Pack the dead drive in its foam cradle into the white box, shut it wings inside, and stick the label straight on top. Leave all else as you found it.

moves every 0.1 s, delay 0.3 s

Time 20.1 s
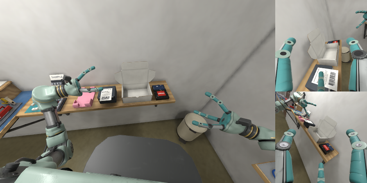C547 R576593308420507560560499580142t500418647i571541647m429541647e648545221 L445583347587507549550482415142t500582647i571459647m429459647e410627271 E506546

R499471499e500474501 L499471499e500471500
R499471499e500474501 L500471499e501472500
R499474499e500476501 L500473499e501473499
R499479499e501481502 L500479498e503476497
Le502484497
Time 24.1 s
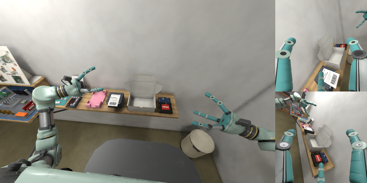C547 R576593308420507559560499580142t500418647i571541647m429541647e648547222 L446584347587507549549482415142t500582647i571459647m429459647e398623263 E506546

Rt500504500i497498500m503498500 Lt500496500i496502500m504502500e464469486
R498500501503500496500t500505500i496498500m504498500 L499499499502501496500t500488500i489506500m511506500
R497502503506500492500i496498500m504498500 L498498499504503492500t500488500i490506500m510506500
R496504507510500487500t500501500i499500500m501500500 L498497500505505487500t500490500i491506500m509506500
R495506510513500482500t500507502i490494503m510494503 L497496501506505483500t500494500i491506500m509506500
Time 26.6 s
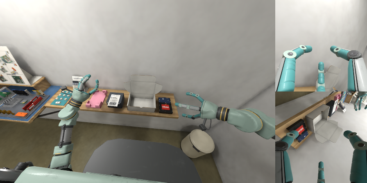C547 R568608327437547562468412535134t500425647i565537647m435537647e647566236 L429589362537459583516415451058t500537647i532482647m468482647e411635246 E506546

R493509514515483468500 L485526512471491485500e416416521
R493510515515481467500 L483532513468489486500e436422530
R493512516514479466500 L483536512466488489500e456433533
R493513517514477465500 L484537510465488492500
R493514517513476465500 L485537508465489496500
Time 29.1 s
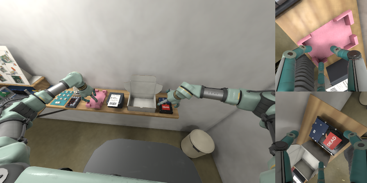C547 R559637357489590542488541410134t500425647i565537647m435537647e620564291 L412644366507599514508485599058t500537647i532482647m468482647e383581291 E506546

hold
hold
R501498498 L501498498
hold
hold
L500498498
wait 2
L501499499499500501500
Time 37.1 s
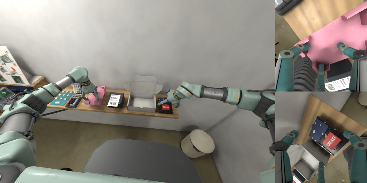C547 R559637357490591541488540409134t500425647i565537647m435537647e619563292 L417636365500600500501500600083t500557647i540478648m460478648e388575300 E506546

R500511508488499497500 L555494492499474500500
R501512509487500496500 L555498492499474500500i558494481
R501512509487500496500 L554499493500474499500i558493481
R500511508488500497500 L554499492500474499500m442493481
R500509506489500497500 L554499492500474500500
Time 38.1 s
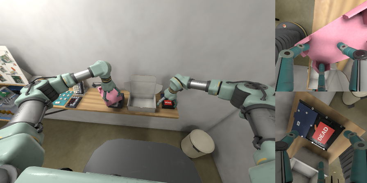C547 R560646362497599514491513401134t500425647i565537647m435537647e605563303 L459628359500600500437500578082t500557647i540479647m460480647e405569315 E506546

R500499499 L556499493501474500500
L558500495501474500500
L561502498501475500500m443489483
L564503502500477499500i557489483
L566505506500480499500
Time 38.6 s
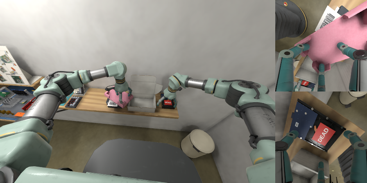C547 R560647362497599510491510401134t500425647i565537647m435537647e603564304 L480627356499600500414500550082t500557647i540479647m460479647e421566322 E506546

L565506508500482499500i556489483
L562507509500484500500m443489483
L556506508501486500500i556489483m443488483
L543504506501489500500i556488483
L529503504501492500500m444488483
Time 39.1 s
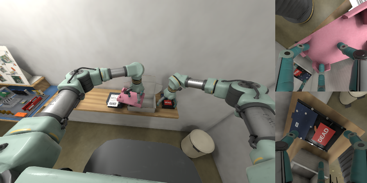C547 R559647362497599510491510401134t500425647i565537647m435537647e603564304 L506630358500600499403500522082t500557647i540479648m460479647e446566326 E506546

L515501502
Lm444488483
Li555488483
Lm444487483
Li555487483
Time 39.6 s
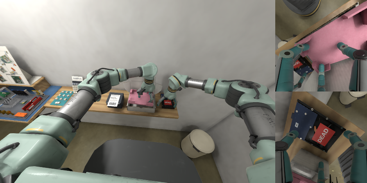C547 R559647362497599510491510401134t500425647i565537647m435537647e602564304 L521632361499600500400499509082t500557647i540479648m460479647e460566326 E506546

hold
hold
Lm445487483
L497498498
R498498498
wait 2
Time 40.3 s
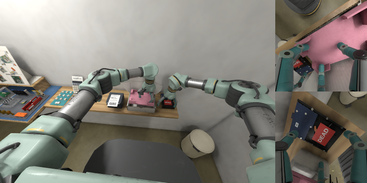C547 R559647362497599510491510401134t500425647i565537647m435537647e602564304 L521632361499600500400499509083t500557647i540478648m460478647e460566326 E506546

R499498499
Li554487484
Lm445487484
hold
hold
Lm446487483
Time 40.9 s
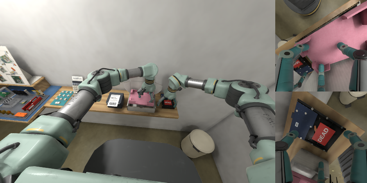C547 R559647362497599510491510401134t500425647i565537647m435537647e602564304 L521632361499600500400499509083t500557647i540477648m460478648e460566326 E506546

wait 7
Lm445488483
Li555488483
hold
hold
hold
Lm445489483
hold
hold
hold
hold
R502499503 L499503500500500498500
R506499509 L499508501500499496500
R512499519 L499517502
R517498527 L499524501500499497500
R517498527500499500500 L499531500500499498500
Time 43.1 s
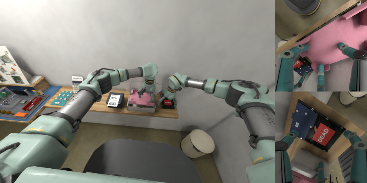C547 R560647363497599510491510401134t500425647i565537647m435537647e602564304 L521633362501600500400501509084t500557647i540477648m460477648e459567326 E506546

R514498521 L500535499
R508498511 L499533499
R503498504 L499527498t500495500i522500498m478500498
L498520498t500487500i503502499m497502499
L499515498i498502499m502503499
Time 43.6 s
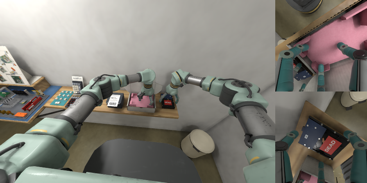C547 R566647373497599510492509401134t500425647i565537647m435537647e598565306 L521645362504600499400504508084t500557647i540477648m460477648e460575323 E506546

L498512498t500488500i488502500m511502499
Lt500495500i490503500m511503500
Lt500495500i495502500m505501500
Lt500497499i497501499m503501499
Lt500489498i489506497m511506497
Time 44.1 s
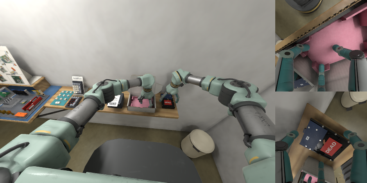C547 R566647373497599510492510401134t500425647i565537647m435537647e597565307 L521652362504600499400504508067t500541647i536480647m463480647e462579322 E506546

Lt500484496i481511494m518510494
Lt500501501i501499501m499499501
hold
R499500500499500499500
R499502500497500499500 Li505497501
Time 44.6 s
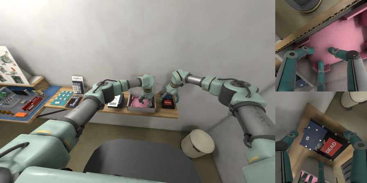C547 R566647373497599510492510401134t500425647i565537647m435537647e598565307 L521652362504600500400504508038t500529645i522487643m477487643e461579322 E506546

R499505501494500498500 Lt500501500
R499508502493500498500
R499512502493500498500
R498514501495500498500t500506500i496498500m504498500
R498514499t500507500
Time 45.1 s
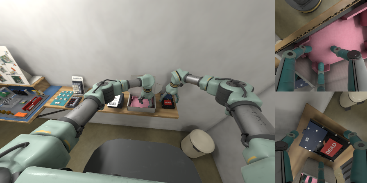C547 R566648374498600505492505400134t500425647i565537647m435537647e593566309 L521652362504600500400504508059t500538647i532481647m467481647e461579322 E506546

R499512498498500499500t500505500i496498500m504498500
Ri496498500m504498500
Rt500501500i496498500m504498500
R499500498t500501500i496497500m504498500
Rt500503500i496497500m499500500
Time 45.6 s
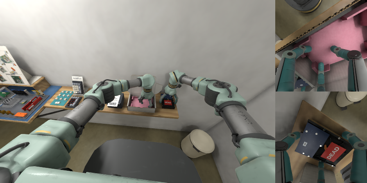C547 R567654374500600500492500400122t500432647i560535647m440535647e586570310 L521652362504600500400504508060t500538647i532481647m467481647e461579322 E506546

Rt500503500i496497500
Rt500499500i499500500m502499500
R499495497t500511501i483491501m519490501 L499496498
R499490496t500524500i468483498m534481499 L499491498
R499480492501502500500t500533498i458477493m543476494 L499480498t500494500i496503500m505503500
R498469486501504500500t500530498 L499467497
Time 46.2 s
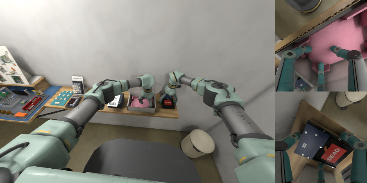C547 R566655374500600499492499400115t500434647i556531647m442533646e586570310 L521652362504600500400504508060t500538647i532481647m467481647e461579322 E506546

R497458475501509500500t500525498i457481492m543481493 L496454496501502499500t500494500i496503500
R495451464501514500500t500519498i456483491m545483492 L490445493502504499500t500498500i498501500
R492451458501519500500i455484491m545484492 L481448491503508497500t500493498i492504498m508505498
R487458460501522500500m546485492 L470460491505513496500t500499500i498501500m502501500
R482469469500524500500 L461474491506518494500t500495498i495503498m505503498
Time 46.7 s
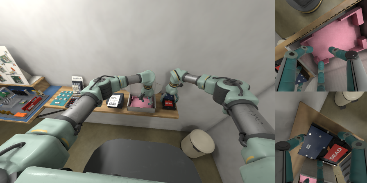C547 R566644368500600501484501401103t500445648i554526647m443527647e596562307 L520639361504600501401504509048t500531647i528484647m472484647e457572324 E506546

R477481481500525501500i454486491m546486492 L456482493508520494500t500502501i502499501m498499501
R474490490500526501500 L454485493508521494500
R472494494501525501500t500517499i456487492 L455485493509521495500t500503501i502499501
R472496494501525501500i456488492m545487493 L455485493509521495500
R473496494501525501500 L456485492510520495500
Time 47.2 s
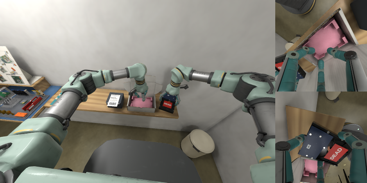C547 R560633357500600503453503412103t500446647i554527647m444528647e604555304 L507628359512599508406509532042t500529646i525485646m475486646e435569325 E506546

R473496494501525502500 L456486493510520496500
R473496494501525502500t500515499i455488492m546488493 L456486495511520496500
R473496494501525502500 L457485499512520497500
R473495495501526502500t500514499i455489492m546488493 L458486502512520497500
R473496496501526502500t500513499m546488493 L459485506512520498500
